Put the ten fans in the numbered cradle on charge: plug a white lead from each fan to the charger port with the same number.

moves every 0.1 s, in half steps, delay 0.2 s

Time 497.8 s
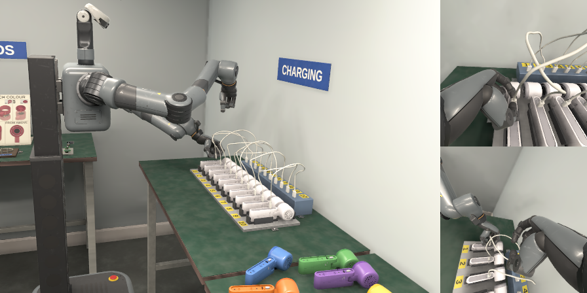C515 R508577700492600499522503598006t517530607i525562609m506544575r487540567e465558605 L502637722530575441416491446000t516466607i524448609m506455564r487458557e386583776

hold
L500500500
hold
hold
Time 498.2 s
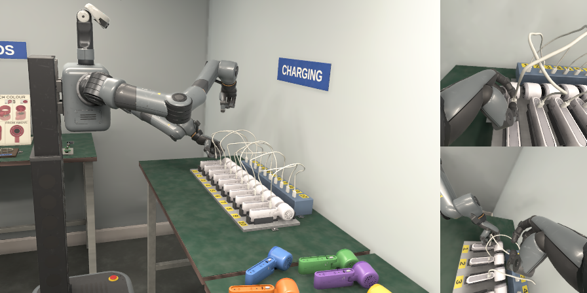C515 R508577700492600499522503598006t517530607i525562609m506544575r487540567e465558605 L502637722531574440416492446000t516466607i524448609m506455564r487458557e386584776

hold
hold
hold
hold
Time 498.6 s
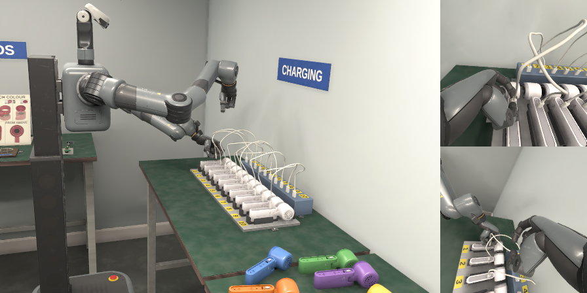C515 R508577700492600499522503598006t517530607i525562609m506544575r487540567e465558605 L502637722531574440416491446000t516466607i524448609m506455564r487458557e386584776

hold
L498504500498500500500
L496508500
L498508502
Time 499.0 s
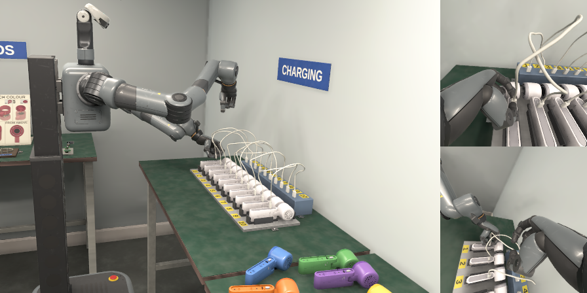C515 R508577700492600499522503598006t517530607i525562609m506544575r487540567e465558605 L502637722531574440416491446000t516466607i524448609m506455564r487458557e385584776

hold
L502502498
L502502496
L502502500
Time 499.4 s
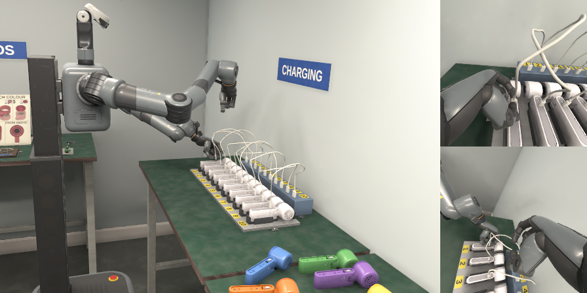C515 R508577700492600499522503598006t517530607i525562609m506544575r487540567e465558605 L502638722531573440416491446000t516466607i524448609m506455564r487458557e385585776

L500504504
L500504502
L500504500
L500508500t500493497r500499500
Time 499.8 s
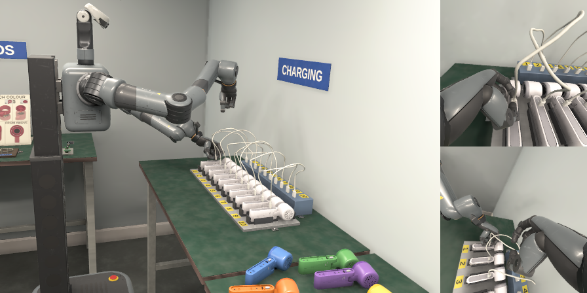C515 R508577700492600499522503598006t517530607i525562609m506544575r487540567e465558605 L502638722531573439416491446000t516466607i524448609m506455564r487458557e385585776

L500512500t501491497i500507496
Lt501490496i499509495
L498508500t502489495i499510494
Lt502488494i499511493
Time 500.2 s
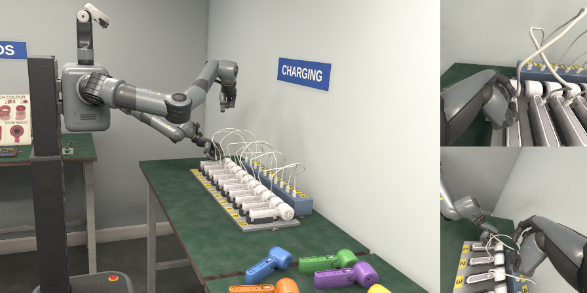C515 R508577700492600499522503598006t517530607i525562609m506544575r487540567e465558605 L502639722531573439416491446000t515465607i524448609m506455564r486457557e385585775

Lt502487494i499512493
hold
L498508500498500500500t503485493i499513491
L498506500494500499500
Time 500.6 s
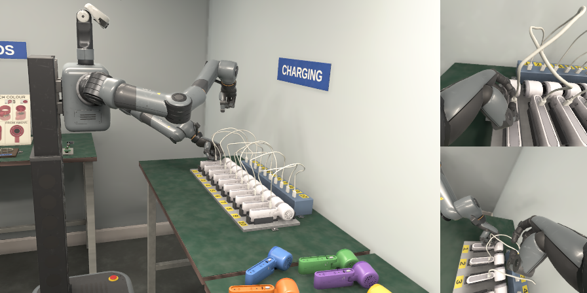C515 R508577700492600499522503598006t517530607i525562609m506544575r487540567e465558605 L502639722531573439416491446000t515465607i524448609m506455564r486457557e385585775

L498508502492498497500
L498508502490498497500t503485492
L498510500
L500514500
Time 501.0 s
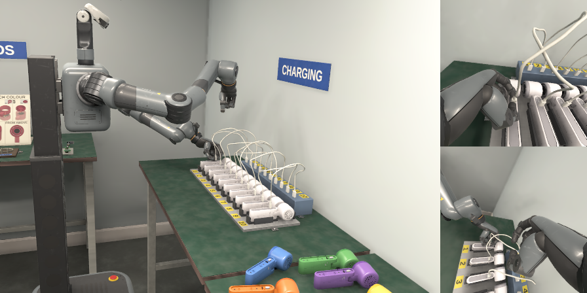C515 R508577700492600499522503598006t517530607i525562609m506544575r487540567e465558605 L502639722533570436416490446000t515465607i524448609m506455564r486457557e384587775

L500518500
L498518498
L496520498500500498500
L496520498501500494500
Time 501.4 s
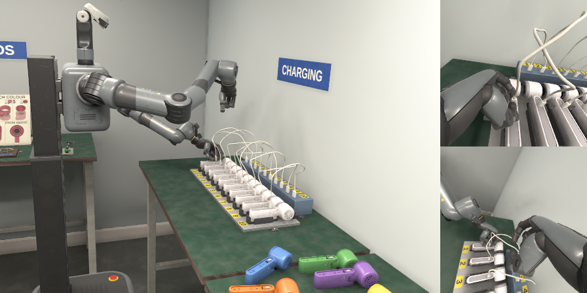C515 R507577700492600499522503598006t517530607i525562609m506544575r487540567e465558605 L502640722534568435416490446000t516465607i524448609m506455564r486457557e383588774

L496520500
L500520502497500512500
L500520502496500518500
L498520502500498504500
